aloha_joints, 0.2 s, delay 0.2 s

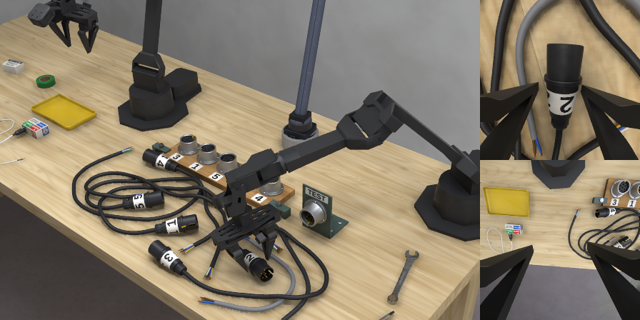R joints 1 -19 91 -1 110 1, 300 -471 320, -3 -2 -100, 1 100 -2, 66. L joints 40 46 58 -7 85 -75, 474 152 26, -2 18 -98, 89 -44 -10, 52. Camera 1398 772 1069, -67 -47 -57, -55 84 -5
[0.704, 0.798, 1.004, -0.126, 1.475, -1.312, 0.79, 0.012, -0.325, 1.581, -0.023, 1.913, 0.018, 1.00]

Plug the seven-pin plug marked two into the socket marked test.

[0.702, 0.794, 1.026, -0.128, 1.458, -1.309, 0.48, 0.012, -0.325, 1.581, -0.023, 1.913, 0.018, 1.00]
